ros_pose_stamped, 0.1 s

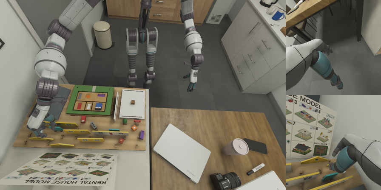R 661 -665 881, 22 -2 -98, 71 -69 17, 16, tips 21 33 153, 23 83 155, 8 54 93. L 304 390 621, -14 -9 -99, -99 -3 15, 119, tips 22 14 152, 30 -130 154, 6 -130 154. Base. Camera 964 -267 1661, -49 17 -85, 20 98 8
right_pose: {position: {x: 0.6613, y: -0.6646, z: 0.8809}, orientation: {x: 0.914, y: 0.391, z: 0.097, w: 0.050}}
right_gripper: {position: 0.0155}
right_thumb: {thumb_x: 0.0213, thumb_y: 0.0326, thumb_z: 0.1531}
right_index: {index_x: 0.0233, index_y: 0.0829, index_z: 0.1552}
right_middle: {middle_x: 0.0083, middle_y: 0.0542, middle_z: 0.0927}
left_pose: {position: {x: 0.3039, y: 0.3904, z: 0.6205}, orientation: {x: 0.717, y: -0.692, z: -0.022, w: 0.082}}
left_gripper: {position: 0.1190}
left_thumb: {thumb_x: 0.0215, thumb_y: 0.0136, thumb_z: 0.1519}
left_index: {index_x: 0.0299, index_y: -0.1296, index_z: 0.1536}
left_middle: {middle_x: 0.0058, middle_y: -0.1301, middle_z: 0.1545}
base: {forward: 0.0000, left: 0.0000, turn_left: 0.000}

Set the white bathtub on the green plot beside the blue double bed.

right_pose: {position: {x: 0.6504, y: -0.6930, z: 0.8769}, orientation: {x: 0.958, y: 0.268, z: 0.100, w: 0.015}}
right_gripper: {position: 0.0154}
right_thumb: {thumb_x: 0.0215, thumb_y: 0.0330, thumb_z: 0.1538}
right_index: {index_x: 0.0232, index_y: 0.0828, index_z: 0.1552}
right_middle: {middle_x: 0.0085, middle_y: 0.0544, middle_z: 0.0926}
left_pose: {position: {x: 0.3039, y: 0.3907, z: 0.6207}, orientation: {x: 0.717, y: -0.692, z: -0.022, w: 0.082}}
